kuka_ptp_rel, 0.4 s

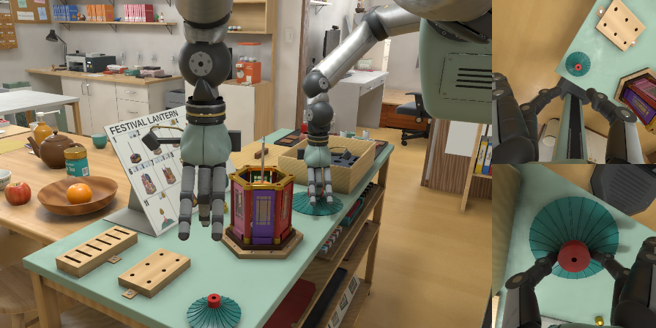R joints 84 51 -124 112 -56 -17 29, 396 -277 841, -2 0 -100, -47 88 0, 52, tips 0 -36 145, 23 101 130, 0 33 146, -23 100 131. L joints 118 57 -130 129 -69 2 -86, 403 295 1023, 0 1 -100, 46 -89 -1, 37, tips 0 28 145, 23 -101 131, 0 -26 147, -23 -101 131. Torso joints 841. Base. Camera 78 792 1310, 43 -84 -33, -89 -46 1

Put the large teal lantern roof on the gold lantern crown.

R: GRIP(26.9)
R: SET_thumb({thumb_x 0.0, thumb_y 6.0, thumb_z 0.1})
R: SET_middle({middle_x 0.0, middle_y -7.2, middle_z -0.3})
L: GRIP(36.7)
